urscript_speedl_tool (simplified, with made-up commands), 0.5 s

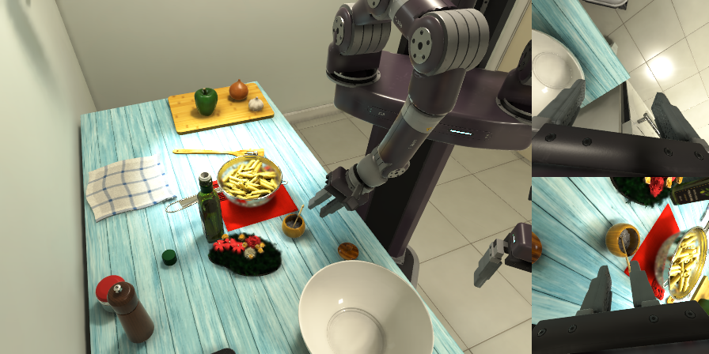R 136 677 598, -58 81 11, -78 -59 20, 28. L 405 527 293, 0 100 0, 92 0 -40, 94. Camera 757, 0 69 72, 100 -1 0

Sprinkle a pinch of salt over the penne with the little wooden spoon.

right: speedl(in_tool([-0.009, 0.012, 0.023, -0.07, -0.04, -0.26]), a=5)
right: rq_move(178)
left: speedl(in_tool([0.000, 0.000, 0.000, 0.00, 0.00, 0.00]), a=5)
left: rq_move(0)
